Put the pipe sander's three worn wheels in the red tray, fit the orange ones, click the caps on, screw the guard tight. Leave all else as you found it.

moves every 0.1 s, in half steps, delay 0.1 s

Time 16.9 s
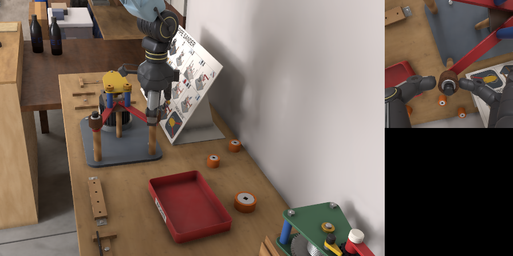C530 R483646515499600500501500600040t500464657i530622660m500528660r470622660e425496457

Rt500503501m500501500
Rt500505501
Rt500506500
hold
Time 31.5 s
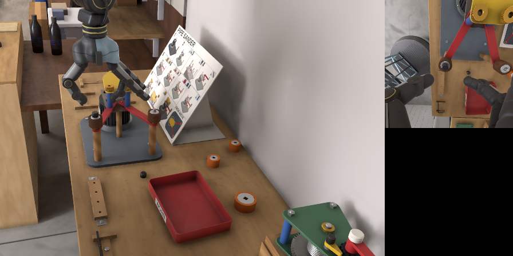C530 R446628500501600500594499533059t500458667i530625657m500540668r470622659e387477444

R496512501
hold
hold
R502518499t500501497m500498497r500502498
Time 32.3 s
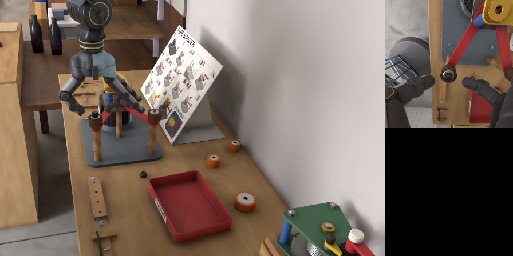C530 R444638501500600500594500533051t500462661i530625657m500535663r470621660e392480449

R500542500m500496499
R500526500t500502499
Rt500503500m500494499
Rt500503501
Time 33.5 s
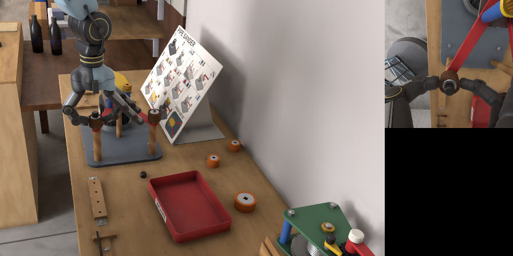C530 R444647501500600501594500533034t500471658i530625657m500529660r470621661e397482454

Ri500492506m500463475r500493505
Rt500524487i500492506m500462476r500492506
Ri500492506r500492506
R500496500i500492505r500492505
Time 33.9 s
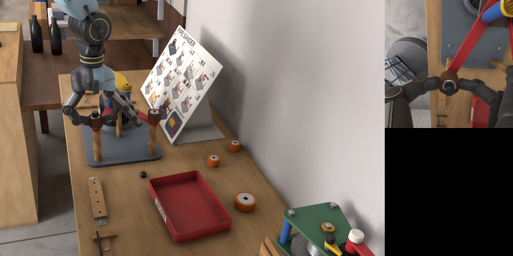C530 R444647501500600501594500533031t500472657i530615665m500526659r470613666e397482454

R500492500i500492505r500495503
R500490500i500492505
R500490500i500492505r500496502
R500494500
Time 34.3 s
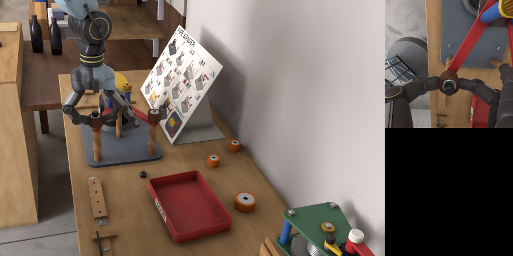C530 R444646501500600501594500533031t500473657i530606671m500526659r470606671e396482454

Rr500495503
R500496500i500498501r500495502
R500496500
R500496500
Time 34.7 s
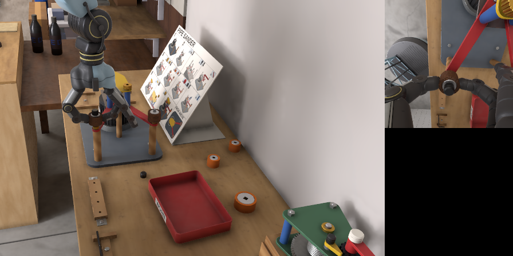C530 R444645501500600501594500533031t500473657i530600674m500526659r470601674e396482453

R500496500i500499500r500496502
hold
R500496500
Ri500497501
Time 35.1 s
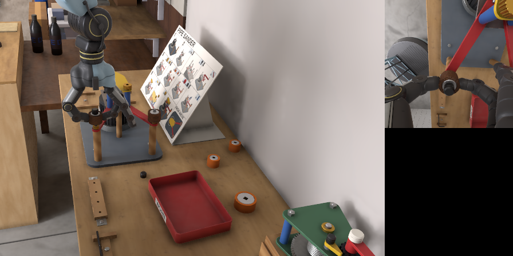C530 R444644501500600501594500533031t500473657i530598675m500526659r470596676e395481453

hold
hold
R502506499t500512494m500478490
R500510500t500501500i500502499m500499500
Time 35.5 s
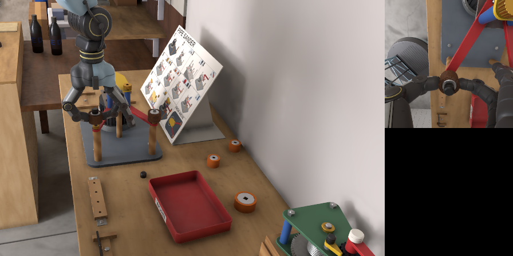C530 R444644501500600501594500533031t500473657i530596676m500526659r470595676e395481453

R500512500t500499500
R500510500m500500499
Rt500499499i500501500m500499499
R500502500m500500499
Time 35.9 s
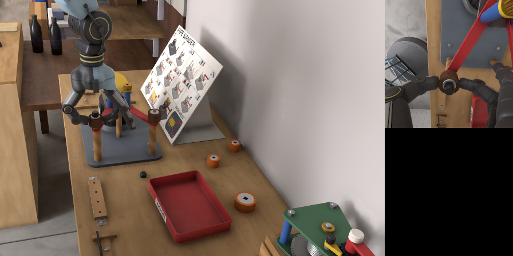C530 R444646501500600500594500533035t500470658i530597675m500529660r470595676e397482454

Rt500495500i500502499m500503500r500502499
R500496500t500492501i500514492m500506500r500515491
R500482500i500516490m500506500r500522487
R500466500t500496501i500516490m500503500r500523485
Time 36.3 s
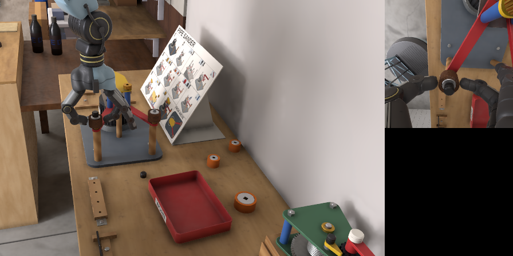C530 R444646501500600501594500533044t500465658i530605671m500532660r470602673e397482454

R500456500t500499500i500515489r500516489
R500458500i500511491r500509493
R500472500t500501500i500507494r500505496
Rr500502498
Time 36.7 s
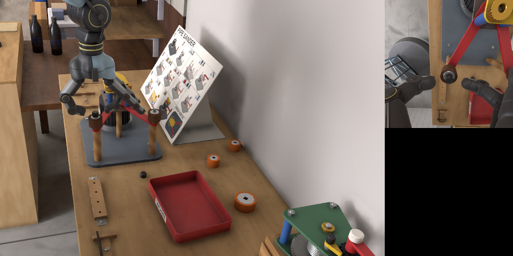C530 R444638501500600501594499533048t500463658i530622659m500534660r470623658e392479449

Ri500502498
hold
Rt500501500m500498500
R500504500t500504500m500495500
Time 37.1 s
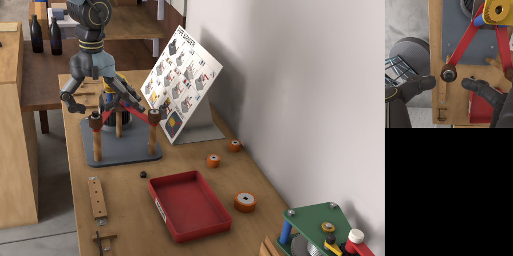C530 R444637501500600501594500533047t500464658i530624657m500534660r470622660e391479448

R503508501m500495500
R503510501m500495500
R502510499t500504500m500495500
R500510500t500505500m500495500
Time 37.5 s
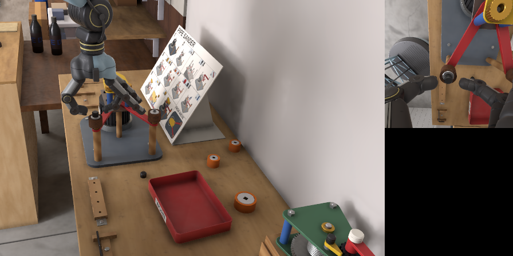C530 R444639501500600500594500533038t500467658i530624657m500529660r470622660e392480449

R500510500t500505500m500495500
R500510500t500504500m500495500
R500508500t500503500m500495500
Rt500503500m500495500
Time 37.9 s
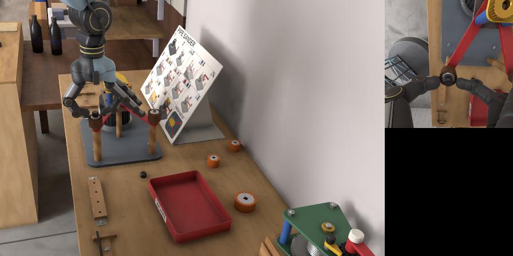C530 R444641501500600501594500533028t500472658i530624657m500523660r470622660e393480451

R500502500t500504500m500495500
Rt500504500m500495500
Rt500504499m500495500
Rt500504500m500495500
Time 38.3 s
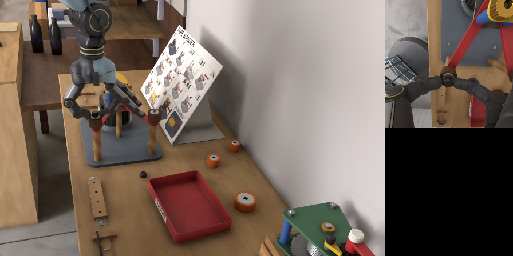C530 R444641501500600501594500533019t500476658i530624657m500517660r470622660e394480451

Rt500504500m500500499
Rt500501500m500501500
Rt500501499i500499501m500496498
Rt500502498i500495504m500492497r500499500
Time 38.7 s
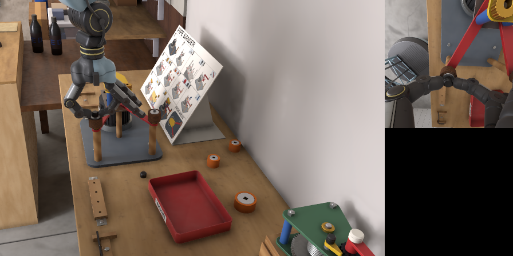C530 R444641501500600501594500533016t500478658i530624657m500517660r470622660e394480451

Rt500503498i500493506m500490496r500495504
Ri500492506m500492496r500492506
R500498500t500505498i500492506m500492497r500493505
R500492500i500492506r500496503
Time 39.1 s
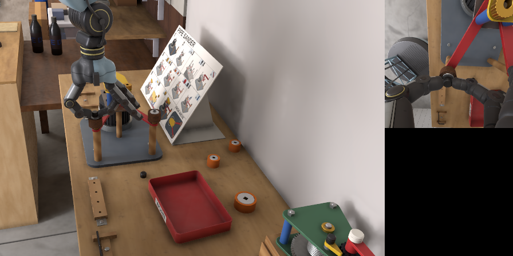C530 R444641501500600501594500533013t500478658i530617663m500515660r470612668e394480451

R499482498500502500500i500492505r500499501
R501470497500504500500i500492505m500492496
R505468489500512500500i500492505
R524492465500530500500i500492505
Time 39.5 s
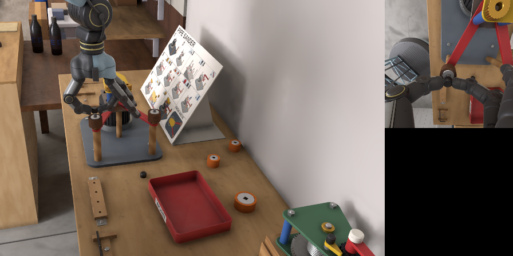C530 R444637500500600501595500531013t500478658i530608669m500515660r470608670e392479449

R541526435500552500500i500492504r500499500
R554560419500576500500i500492504
R554580416500592500500i500493504r500499500
R551592418500600500500r500495503
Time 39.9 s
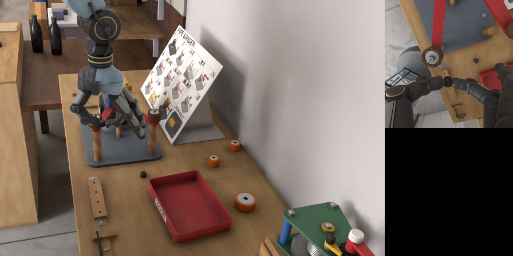C530 R453644487500600501599500489013t500478658i530598674m500515660r470607671e395480449

R549598422499602498500r500493504
R544602430499596498500
R537600440499584498500
R526586456499560498500
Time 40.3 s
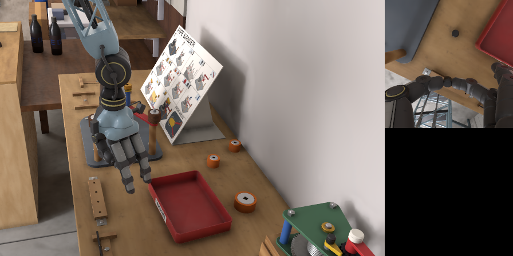C530 R463664472499600501568501427013t500478658i530595677m500515660r470601674e412489458

R515564476499538498500r500498501
R506534491501518497500
R502512499501506497500
hold
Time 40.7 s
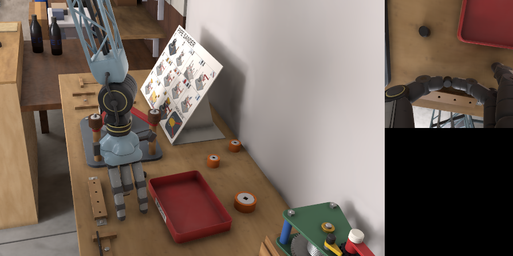C530 R466676467500600500548501413013t500478658i530595677m500514660r470599675e426498462

hold
hold
hold
Ri500506497r500506497
hold
